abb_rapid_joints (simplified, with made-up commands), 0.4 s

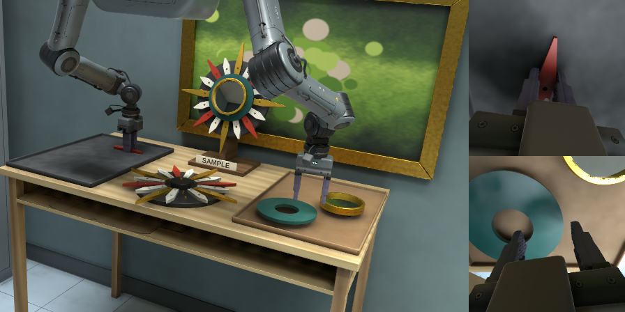R joints -44 25 25 106 -63 -50 41, 136 -440 877, 0 0 -100, 21 -98 0, 65. L joints -1 25 -8 78 -57 -61 -26, 359 325 820, 0 0 -100, -100 -1 0, 24. Torso joints 638. Base. Camera -1137 -743 1358, 88 38 -28, 41 -91 9
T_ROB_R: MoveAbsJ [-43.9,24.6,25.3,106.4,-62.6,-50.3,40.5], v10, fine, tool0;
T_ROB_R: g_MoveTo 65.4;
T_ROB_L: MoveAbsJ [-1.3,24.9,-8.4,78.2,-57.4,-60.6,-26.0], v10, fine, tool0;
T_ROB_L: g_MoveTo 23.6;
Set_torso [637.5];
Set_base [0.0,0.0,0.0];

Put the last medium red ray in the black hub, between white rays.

T_ROB_L: MoveAbsJ [-3.9,22.1,-2.4,86.4,-69.5,-66.5,-19.0], v150, fine, tool0;
T_ROB_L: g_MoveTo 13.6;
Set_base [-0.1,0.0,0.0];
